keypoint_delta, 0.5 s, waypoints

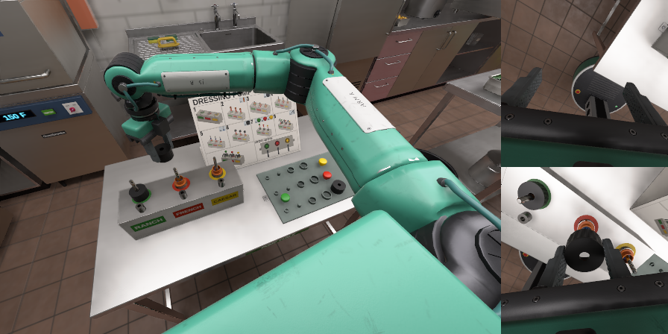R -245 388 403, -1 100 1, 39 0 92, 48. L -527 371 93, 0 100 0, 74 0 67, 110. Base. Head -27 48. Camera 646, 0 75 66, 100 0 0

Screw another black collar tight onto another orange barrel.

R515560495505500505498501489 L500500500 B500500500 E501500
